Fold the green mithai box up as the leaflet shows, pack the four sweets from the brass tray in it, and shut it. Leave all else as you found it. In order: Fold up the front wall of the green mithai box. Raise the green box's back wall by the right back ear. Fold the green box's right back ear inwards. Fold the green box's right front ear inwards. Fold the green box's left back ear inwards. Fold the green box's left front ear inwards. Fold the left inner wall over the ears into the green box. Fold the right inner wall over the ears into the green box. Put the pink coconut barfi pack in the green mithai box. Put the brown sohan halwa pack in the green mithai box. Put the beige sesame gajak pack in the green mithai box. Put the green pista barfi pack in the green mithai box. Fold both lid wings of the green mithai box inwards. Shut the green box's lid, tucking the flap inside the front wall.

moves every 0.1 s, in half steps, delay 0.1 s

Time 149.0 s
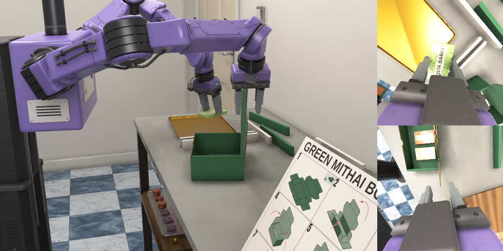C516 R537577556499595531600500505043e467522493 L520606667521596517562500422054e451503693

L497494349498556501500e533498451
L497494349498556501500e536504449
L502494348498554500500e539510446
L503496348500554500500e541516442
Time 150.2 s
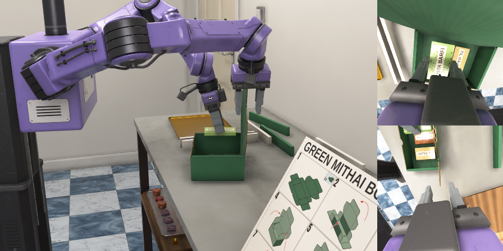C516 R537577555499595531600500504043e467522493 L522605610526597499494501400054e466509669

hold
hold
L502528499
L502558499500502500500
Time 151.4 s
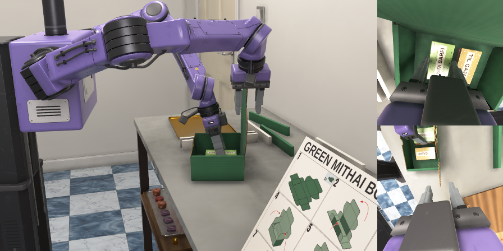C516 R537577556499595531600500504043e467522493 L523626609526597498492500400054e472519664

L500504500
L498494500
L500458500
L498416500e480458524
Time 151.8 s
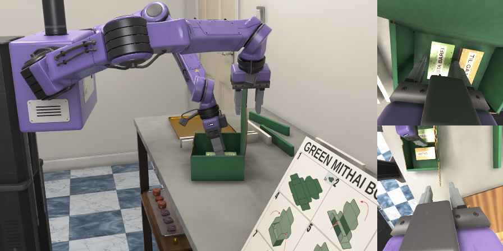C516 R537577556499595531600500504043e467522493 L523625609526597498492500400065e472519664

L494384500e469442533
L485370502e460434537
L470368503e453430538
L460376504e450432535
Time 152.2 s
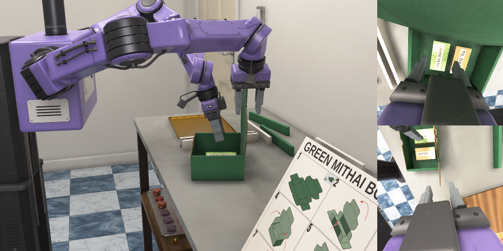C516 R537577556499595531600500505043e467522493 L522609609526597498492500400065e468512668

L464410503
hold
L489480501
hold
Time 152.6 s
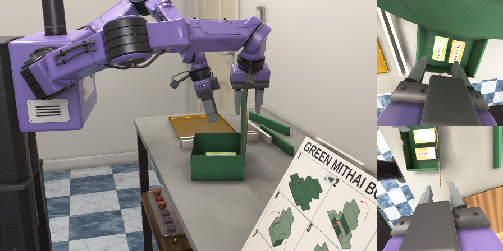C516 R537577556499595531600500505043e467522493 L517595610526597498492500400065e462503673

hold
hold
B500500499
B500500489
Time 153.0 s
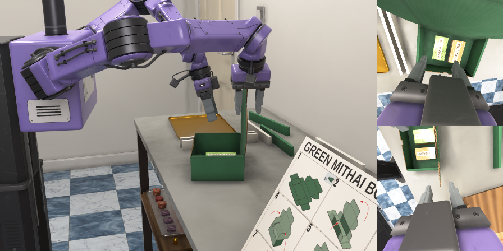C516 R537577556499595531600500504043e467522493 L517595610526597498492500400065e462503673

B500500471
R499500496 L499500496 B500500454
B500500445
B500500447
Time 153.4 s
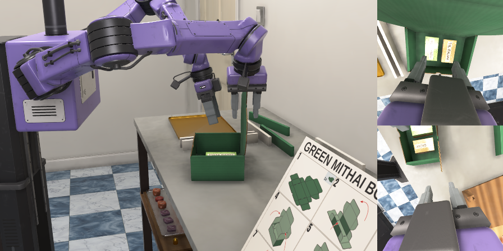C516 R533577542502595531600500495043e460522487 L518595598525597495482500402065e467503667

B500500459
B500500479
R501498508 L501500508
hold
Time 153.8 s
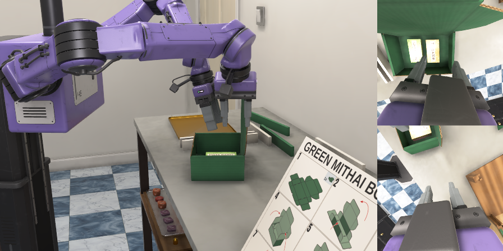C516 R526577527505595531599500485043e446522479 L517595584525597493473500404065e476503657

R502500504
hold
hold
R514502537500496500500 L506482534500522500497
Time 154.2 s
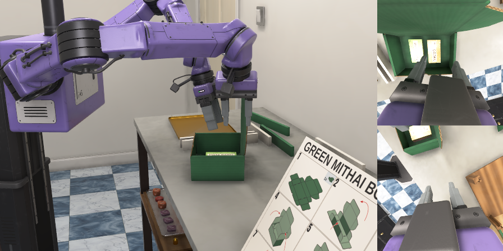C516 R527577528505595531599500485043e447521480 L517595585525597493473500404065e475503658

R530506578500494502500 L512464571498544500500
R542508611500492502500 L518448603496562500497e480528649
R545508625500490502500 L522444615496570500500e471542659
R543508621500490502500 L523442620496574500497e463554650
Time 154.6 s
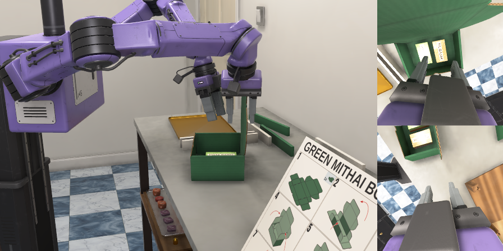C516 R532578542502595531599501489043e455521489 L520588598522596485448499414059e473505676

R538508606500492502500 L523444616498576498500e458558634
R526506574 L528446614498576498497e457560616
L533450616498574500500e461558594
L541458619498574500497e468554572
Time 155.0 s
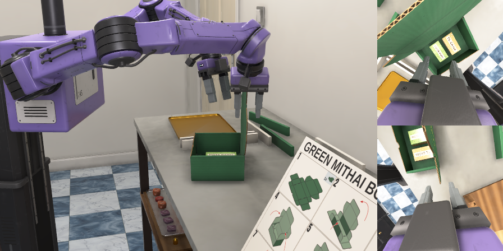C516 R537579555500595531600502493043e462522500 L524580615515596476419498442053e466515695

L551464617498574500500e479548549
L562480610498576500497e497542526
L572496600498574500500e516538503
L579514585498570500497
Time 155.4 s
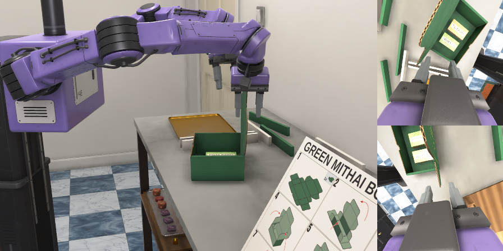C516 R537579556500595531600502492043e462522501 L533576633504595471402498478047e465522701

L578526569496564498500
L558524543498546498500
hold
hold
